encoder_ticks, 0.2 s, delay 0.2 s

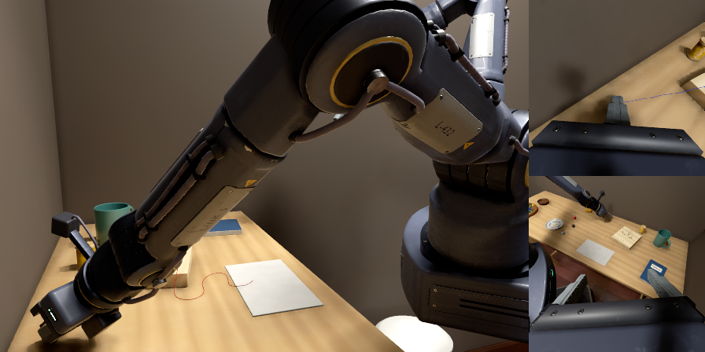R joints 5 1 0 114 36 55 74, 410 -138 1102, 28 71 -64, 96 -26 13, 110. L joints 65 53 38 93 12 -8 107, 579 471 821, 77 2 -64, 3 -100 0, 0. Torso joints 513. Camera 95 804 1119, 43 -89 -17, -90 -43 0
2108,2061,2043,3350,2454,2673,2891,110,2783,2650,2480,3110,2184,1955,3265,0,513

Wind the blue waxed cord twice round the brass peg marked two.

2108,2061,2043,3350,2454,2673,2891,110,2796,2652,2485,3101,2179,1969,3261,0,513
